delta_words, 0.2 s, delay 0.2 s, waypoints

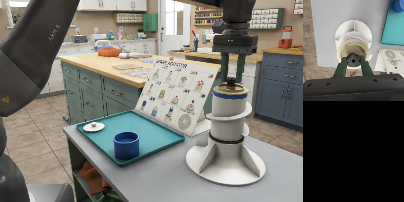R 232 152 667, 0 100 0, -73 0 68, 33. Base. Camera 437, -1 31 95, 100 2 0

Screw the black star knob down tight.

R near 2 ccw 1 open 17 B500500500
